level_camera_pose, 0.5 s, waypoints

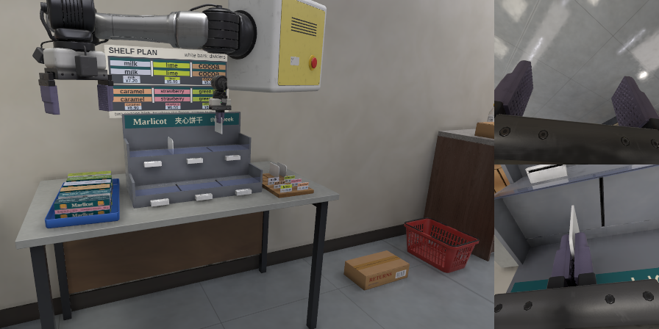R -123 208 1613, 1 100 0, -91 0 -42, 2. L -323 66 666, 0 100 0, 61 0 79, 94. Base. Camera 529, 1 25 97, 100 -3 0
R469552653501600500409500458002 L419516416500600500561500579094 B500500500

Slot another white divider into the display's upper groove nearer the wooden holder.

R458566648500600500410500457000
